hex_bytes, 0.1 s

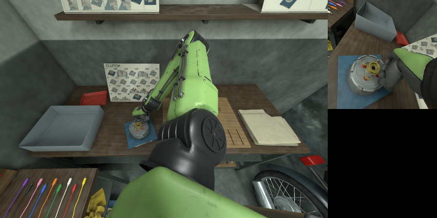R -150 610 373, 3 100 -7, -94 5 35, 0, tips 18 36 106, 19 56 108, 7 45 63, -10 42 56. Base. Head -66 52. Camera 704, 0 79 61, 100 0 0

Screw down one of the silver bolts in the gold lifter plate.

80080080080C7DE8CCFFF80280E7F4800800800800800800800800800800800800800800
